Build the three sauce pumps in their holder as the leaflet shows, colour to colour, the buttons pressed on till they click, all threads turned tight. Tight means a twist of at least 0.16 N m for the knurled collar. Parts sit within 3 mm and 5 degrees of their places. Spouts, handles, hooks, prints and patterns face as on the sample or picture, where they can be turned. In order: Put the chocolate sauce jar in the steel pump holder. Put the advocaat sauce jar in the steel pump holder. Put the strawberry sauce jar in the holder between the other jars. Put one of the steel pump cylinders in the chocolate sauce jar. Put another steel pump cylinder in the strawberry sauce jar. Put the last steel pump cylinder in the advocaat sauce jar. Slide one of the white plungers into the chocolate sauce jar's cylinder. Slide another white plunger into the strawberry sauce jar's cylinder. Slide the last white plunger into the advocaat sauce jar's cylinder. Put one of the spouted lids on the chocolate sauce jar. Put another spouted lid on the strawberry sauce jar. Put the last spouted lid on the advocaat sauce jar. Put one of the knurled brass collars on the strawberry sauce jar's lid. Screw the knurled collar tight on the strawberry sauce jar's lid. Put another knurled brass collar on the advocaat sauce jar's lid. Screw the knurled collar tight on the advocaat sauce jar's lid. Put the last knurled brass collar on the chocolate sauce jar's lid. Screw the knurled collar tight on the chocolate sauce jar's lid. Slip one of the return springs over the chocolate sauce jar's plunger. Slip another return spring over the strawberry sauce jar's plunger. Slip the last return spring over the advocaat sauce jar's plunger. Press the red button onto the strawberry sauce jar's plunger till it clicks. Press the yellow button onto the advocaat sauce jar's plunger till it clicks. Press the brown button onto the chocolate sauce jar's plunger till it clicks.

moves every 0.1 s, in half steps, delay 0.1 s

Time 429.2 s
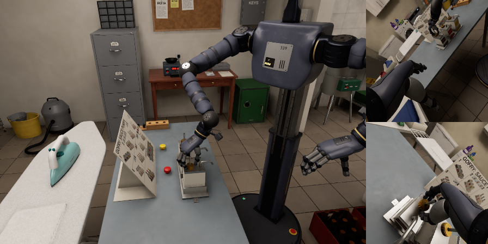C527 R504667465500600501409500459034t515523624i524571626m507571625r490540566l479540559e503584545 L608622399500600500597500476096t515512623i521394624m504394625r487393622l472396602e699552420

Rm500495500
Rt500501500i500501500m499500500
Rt501513497i499491499m499493498r500500499
Rt503525492i498485497m499487495r500500497l500500497
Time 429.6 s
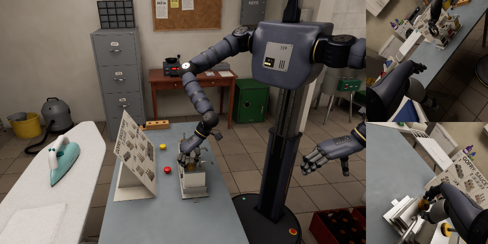C527 R504667465500600501409500460030t515525624i524571625m506569626r490540566l479540559e503584545 L607622399500600500597500476096t515512623i521394624m504394625r487393622l472396602e699552420

R500500500500502500500t502522493
R502500499500516500500t503525491i498485496m500487495r500500497
R502502499500536500500m500488495r500500497l501501498
R502502499500556500500l501501498e525520461
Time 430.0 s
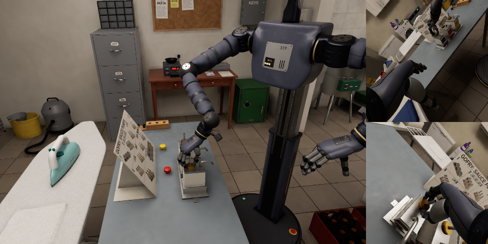C527 R505667465500600501405500468025t514527624i524569625m506566625r490540562l479540556e504585544 L607622399500600500597500476096t515512623i521394624m504394625r487393622l472396602e699552420

R502504499500572500500t504529489i498483495m500486494r500500497l500501498
R500504497500580500500t505532487i498481494m500484493l500500498
R500504500500580500500t506536484i497480493m499482492r500501497l500500498e545524448
R500504500502568499500t507536484l500501498
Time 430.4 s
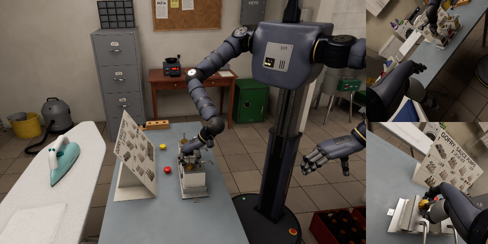C527 R505667465500600500402500520025t512528624i524567625m507567625r490540559l479541553e511590535 L608622399500600500597500476096t515512623i521394624m504394625r487393622l472396602e699552420

R500504500502558499500t509535484r500501498l500501498
R501502502500558500500r500501498
R501502502500562500500
R501502502500560500500t513535485r499501499
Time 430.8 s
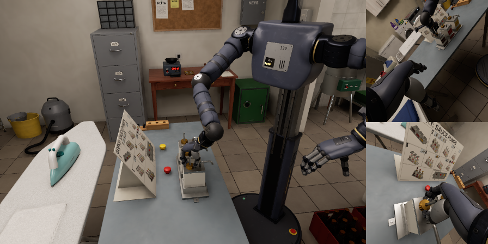C527 R504667465500600500421500561023t508529623i524567625m505567625r490541557l478542551e519593526 L607622399500600500597500476096t515512623i521394624m504394625r487393622l472396602e699552420

R503502500500554500500
R503502500502548499500t516535485r500501499
R504502502502540499500
R504502502499524498500t520535485m500481491
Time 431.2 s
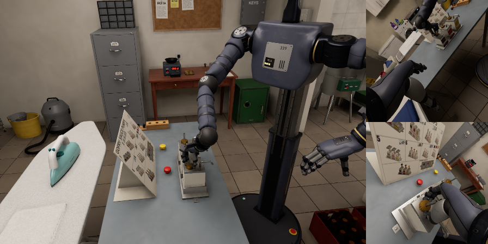C527 R504667465500600501449499586022t505530622i524566625m505567625r490542556l478542551e527594518 L607622399500600500597500476096t515512623i521394624m504394625r487393622l472396602e699552420

hold
Rt522535484
hold
R504502499500504500500t517528490i497487496m499485494
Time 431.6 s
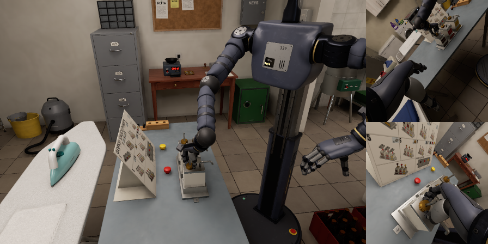C527 R504667465500600500454500589022t505530622i524565625m507567625r490543556l478542551e529593516 L607622399500600500597500476096t515512623i521394624m504394625r487393622l472396602e699552420

Rt507510498i499495499m499495498
Rt500499500i500501500m500501500
Rt500498500i500502500m500502500
Rt501496500i499503500m500502500
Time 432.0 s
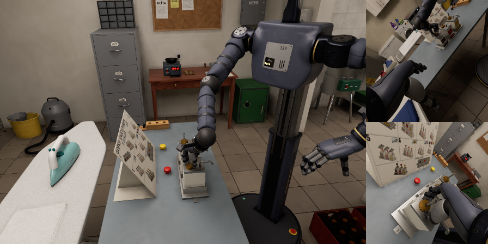C527 R504667465500600500454500589025t504529622i525568625m507569625r490543556l478542551e529593516 L607622399500600500597500476096t515512623i521394624m504394625r487393622l472396602e699552420

Rt501495500i499503500m500503500
Rt505490501i499508500m500508500r500500503l500498504
Rt507492502i499509500m500508500r500499503l500499503
Rt508495502i499508500m499508500r500498507l501498506
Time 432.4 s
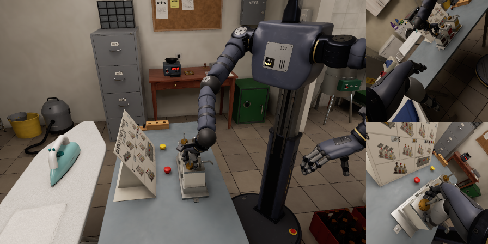C527 R505668464500600500455500589039t507521623i524574625m507575625r490542557l478540553e529593516 L608622399500600500597500476096t515512623i521394624m504394625r487393622l472396602e699552420

Ri499502500r500499504
Rt504500500i500497500m499500500l500500503
Rm500497500r500500502l500500502
Rt501500500i500496500m500495500l500500502
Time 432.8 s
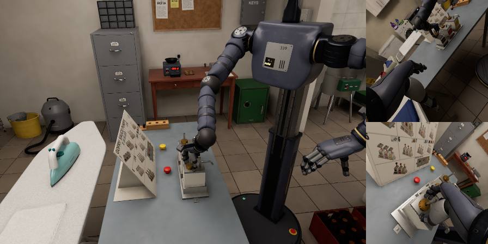C527 R505668465500600500455500589046t514518624i524578625m506579625r490541562l478539558e529593516 L608622399500600500597500476096t515512623i521394624m504394625r487393622l472396602e699552420

Rr500500502
Ri500498500r500500502
R498498501
R498488501e487488503 L500492500
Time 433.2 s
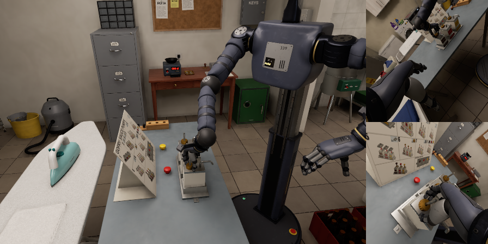C527 R505668465500600500455500589042t515518624i524575625m506575625r490541565l478539559e529593516 L608622399500600500597500476096t515512623i521394624m504394625r487393622l472396602e699552420

R500474500i500501500r500499501e477480506 L500482500
R500446500e465472510 L498462501
R501418502e457468517 L500440503
R498396501e457460517 L501418502
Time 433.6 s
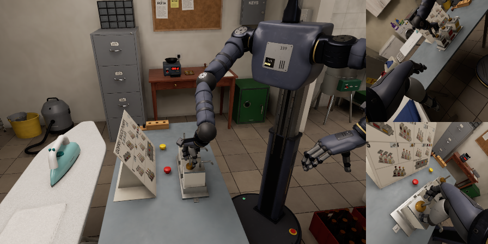C527 R505659464500600500455500589043t515518624i524575625m506575625r490540566l478539559e524590517 L607617398500600500597500476096t515512623i521394624m504394625r487393622l472396602e700551421

R498388501e453432509 L501406502
R500386500e452402500 L500402500
R500386500e459388497 L500408500
R500386500e471386495 L500428500
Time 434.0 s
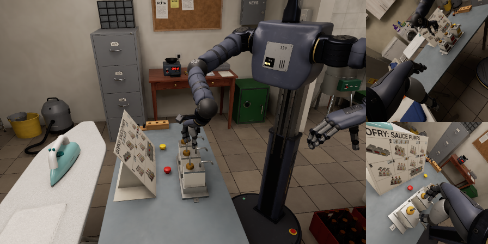C527 R505635465500600500455500589043t515518624i524575625m506575625r490540566l478539559e514575519 L608596399500600500597500476096t515512623i521394624m504394625r487393622l472396602e702550423

R500386500e482386497 L500452500
R500384500e492388499 L500476500e497500497
R500384500e502390499
R500386500e510396500
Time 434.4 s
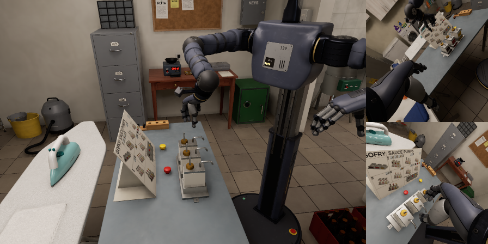C527 R505610465500600500455500589043t515518624i524575625m506575625r490540566l479539559e509551519 L608587399500600500597500476096t515512623i521394624m504394625r487393622l472396602e702549422

R500392500e515404503
R500416500e517426502
R500446500e514452502
R500474500e508476501 L498500501
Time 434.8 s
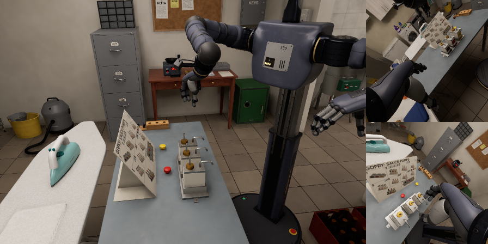C527 R505589465500600500455500589043t515518624i524575625m506575625r490540566l479539559e512530520 L608587399500600500597500476096t515512623i521394624m504394625r487393622l472396602e701549422

R497492500
R497500500
hold
B501500499
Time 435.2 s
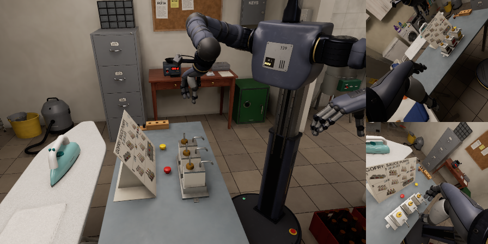C527 R505587465500600500455500589043t515518624i524575625m506575625r490540566l479539559e513527520 L607587399500600500597500476096t515512623i521394624m504394625r487393622l472396602e701549422

B506500493
B515500480
R494502499 B525499465
R486506498 L486502496 B535498452
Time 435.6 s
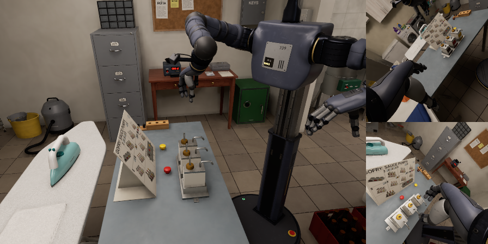C527 R501586467500600500459500591043t515518624i524575625m506575625r490540566l479539559e511527520 L601587397499600500596501472096t515512623i521394624m504394625r487393622l472396602e696549418

L482504497 B543498442
L484502500 B549497435
B553497429
B554496428
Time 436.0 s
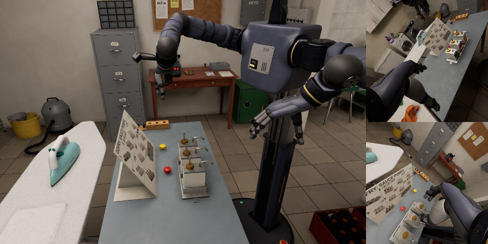C527 R472587480500600500476500597043t515518624i524575625m506575625r490540566l479539559e495527530 L557588392500600500589500455096t515512623i521394624m504394625r487393622l472396602e660549397

B553496429
B550497433
B545497442
B538498450
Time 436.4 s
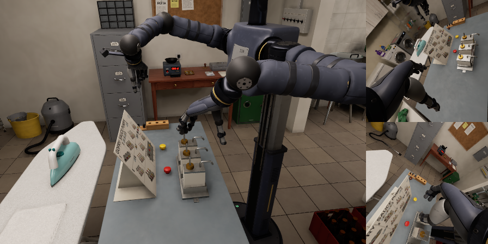C527 R444588500501600500497500600043t515518624i524575625m506575625r490540566l479539559e477527545 L509588397500600500578500437096t515512623i521394624m504394625r487393622l472396602e610549379

B529499462
L510496500 B518499476
R512494498 B508499488
R513494497 L516496497
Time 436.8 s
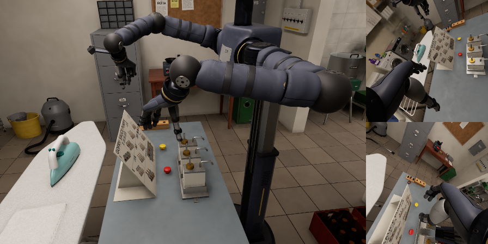C527 R431588512501600500507500600043t515518624i524575625m506575625r490540566l479539559e468527555 L485588403501600500571500429096t515512623i521394624m504394625r487393622l472396602e580549374

hold
hold
hold
hold
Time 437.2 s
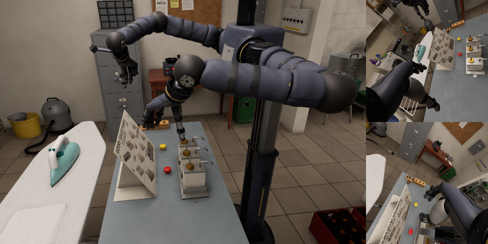C527 R433587512500600500507500600043t515518624i524575625m506575625r490540566l479539559e468527555 L488587402500600500571500429096t515512623i521394624m504394625r487393622l472396602e580549374

hold
hold
hold
hold
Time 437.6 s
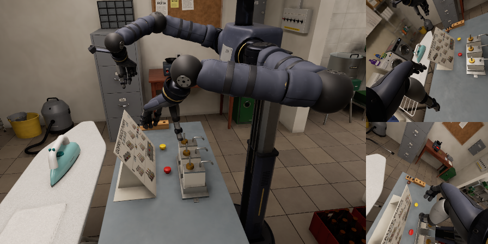C527 R432587512500600500507500600043t515518624i524575625m506575625r490540566l479539559e468527555 L486587403500600500571500429096t515512623i521394624m504394625r487393622l472396602e579549374

B500500500
R498506501 L498506501
R498518501e500518500 L498518501e500518500
R498532501e500532500 L500530500e500534500
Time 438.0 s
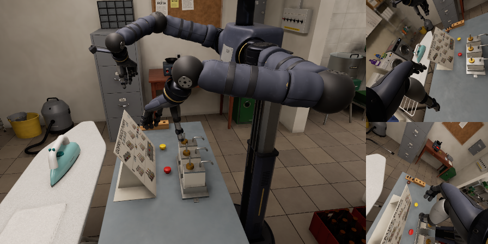C527 R432588512500600500507500600043t515518624i524575625m506575625r490540566l479539559e468527555 L487588403500600500571500429096t515512623i521394624m504394625r487393622l472396602e579549375

R500540500e500540500 L500540500e500540500
R502548499e499544498 L500548500e500538500
R502550499e499546498 L500550500e500540500
R500544500e500544500 L500544500e500542500
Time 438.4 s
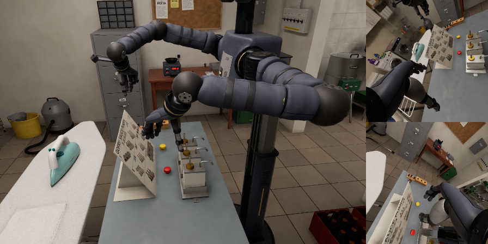C527 R433598512500600500507500600043t515518624i524575625m506575625r490540566l479539559e468536555 L487598403500600500571500429096t515512623i521394624m504394625r487393622l472396602e579557374

R498538501e500542500 L500538500e500542500
R500540503e500540500 L501538502e500542500
R501540502e500540500 L501540502e500542500
R501540502e500542500 L501540502e500542500
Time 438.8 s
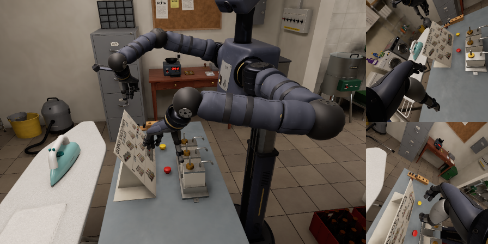C527 R432607512500600500507500600043t515518624i524575625m506575625r490540566l479539559e467545555 L487607403500600500571500429096t515512623i521394624m504394625r487393622l472396602e579566375

R500542500e500544500 L500542500e500544500
R500544500e500544500 L500544500e500544500
R500542500e500542500 L500542500e500544500
R500542500e500542500 L500542500e500542500
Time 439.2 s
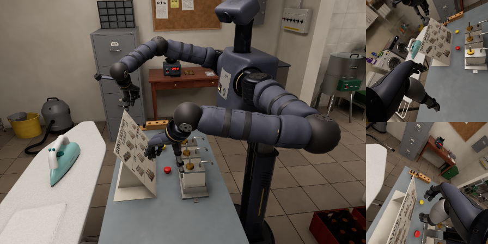C527 R432617512500600500507500600043t515518624i524575625m506575625r490540566l479539559e467555555 L487617403500600500571500429096t515512623i521394624m504394625r487393622l472396602e579576375

R500540500e500540500 L500540500e500540500
R501536502e500538500 L500536500e500538500
R501528502e503534500 L500528500e497540500
R500514500e503522500 L501516502e497526500
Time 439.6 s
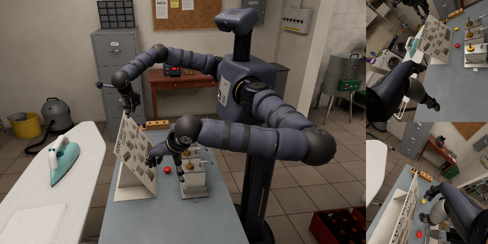C527 R432625512500600500507500600043t515518624i524575625m506575625r490540566l479539559e467563555 L487625402500600500571500429096t515512623i521394624m504394625r487393622l472396602e579585375

R500504500
hold
hold
hold
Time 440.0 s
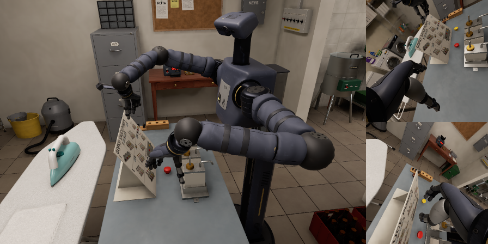C527 R432626512500600500507500600043t515518624i524575625m506575625r490540566l479539559e468566555 L487626403500600500571500429096t515512623i521394624m504394625r487393622l472396602e579588374

hold
R500494500
R500486500e503486495
R500472500e509472495
R503460500e513464494
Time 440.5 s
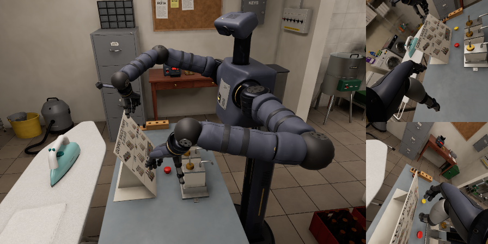C527 R432624512500600500508500600043t515518624i524575625m506575625r490540566l479539559e468565555 L487626403500600500571500429096t515512623i521394624m504394625r487393622l472396602e579588375

R501460502e513466494
R500470500e511476494
R500484500e505488496
Re502496499
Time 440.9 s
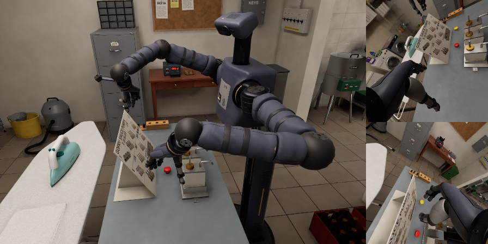C527 R432616512500600500508500600043t515518624i524575625m506575625r490540566l479539559e471558554 L487626403500600500571500429096t515512623i521394624m504394625r487393622l472396602e579588375

L498500501
R500500500
hold
R500500500
R500502500497496497500
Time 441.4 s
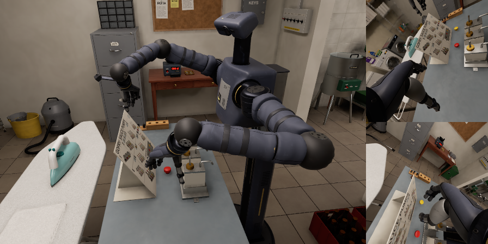C527 R432616512500600500507500600043t515518624i524575625m506575625r490540566l479539559e471558554 L487626403500600500571500429096t515512623i521394624m504394625r487393622l472396602e579588374

R498504501494494492500
R498504501491490489500
R497504503490486488500
R497504503487484484500
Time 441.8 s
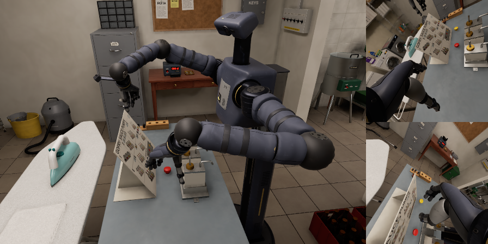C527 R432617512505600496503504600043t515518624i524575625m506575625r490540566l479539559e470558555 L487626403500600500571500429096t515512623i521394624m504394625r487393622l472396602e579588374

R496504501485480481500
R496504501481476479500
R494504505480472478500
R493502508477470478500e489524534
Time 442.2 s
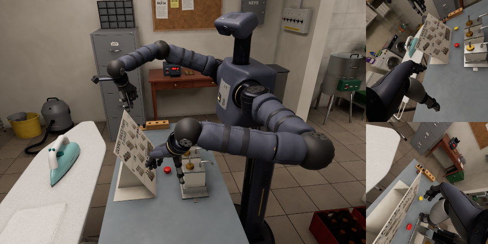C527 R432617512520597487489516598043t515518624i524575625m506575625r490540566l479539559e469560559 L487626403500600500571500429096t515512623i521394624m504394625r487393622l472396602e579588374

R490502510472468479500
R488500514470464478500
R488498517468460479500
R489496522467458481500
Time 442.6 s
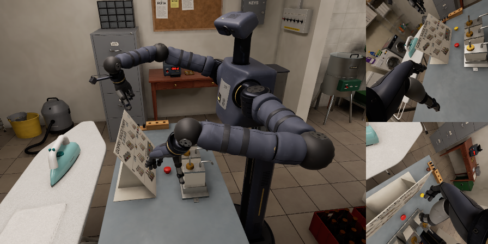C527 R431617513540588476470538588043t515518624i524575625m506575625r490540566l479539559e467565567 L487626403500600500571500429096t515512623i521394624m504394625r487393622l472396602e579588374

R487496526465456485500e496530549
R482494532463454486500e498536548
R480494539461452490500e500530548
R479494548461452496500e503530554
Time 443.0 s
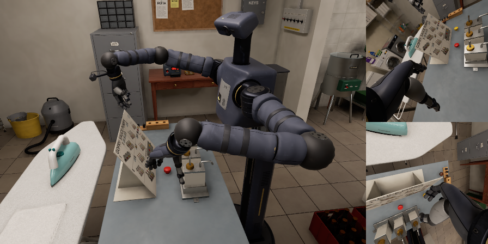C527 R429616519560575471452563561043t515518624i524575625m506575625r490540566l479539559e466571577 L487626403500600500571500429096t515512623i521394624m504394625r487393622l472396602e579588374

R480494552462452500500e505532555
R478494559461452506500e508530555
R476494566462452510500e510530554
R476496573464452513500e515528554
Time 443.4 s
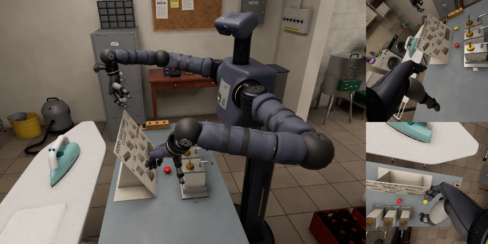C527 R424614530570566474437575520043t515518624i524575625m506575625r490540566l479539559e467578589 L487626403500600500571500429096t515512623i521394624m504394625r487393622l472396602e579588374

R477498577465454518500e518528555
R478500582469456522500e521530555
R478500584472458525500
R479502589474458529500
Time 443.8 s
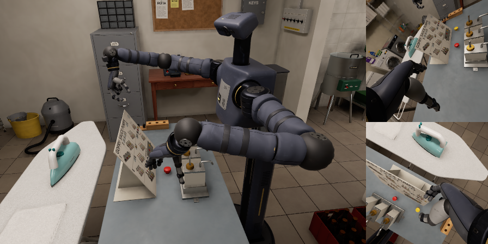C527 R419614547569570481428566478043t515518624i524575625m506575625r490540566l479539559e471584600 L487626403500600500571500429096t515512623i521394624m504394625r487393622l472396602e579588374

R482504592477460532500
R484504592481464533500
R486504591485468535500e527522543 Le499500498
R487504590489470534500e526520538
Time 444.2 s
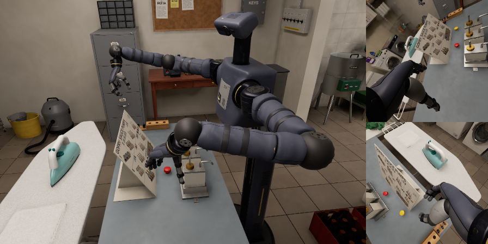C527 R414615567556582487427542446043t515518624i524575625m506575625r490540566l479539559e476588611 L487626403500600500571500429096t515512623i521394624m504394625r487393622l472396602e579588374

R491504587492470535500e527516537
R492502583495472535500e529514536
R493502580498476532500e524512530
R495502576501480530500
